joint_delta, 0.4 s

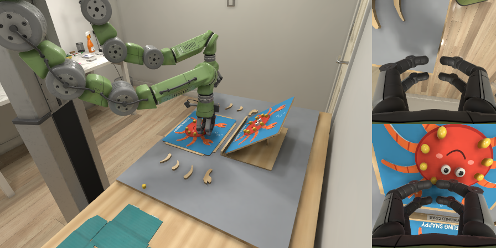R joints -31 23 22 57 136 126 86, 527 66 35, 0 0 -100, 17 99 0, 6, tips 18 -11 131, 18 11 131, -18 11 131, -18 -11 131. L joints 31 12 46 46 133 130 90, 514 457 75, 1 0 -100, -98 21 -1, 19, tips 18 17 131, 18 -17 131, -18 -17 130, -18 17 130. Torso joints 747. Base. Camera 606 -741 580, -17 83 -53, 98 16 -6

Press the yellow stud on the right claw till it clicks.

R502507488492511487507494t500506500i500492500m500492500r500508500 L500500500500500500500499t500499500i500500500m500500500r500499500
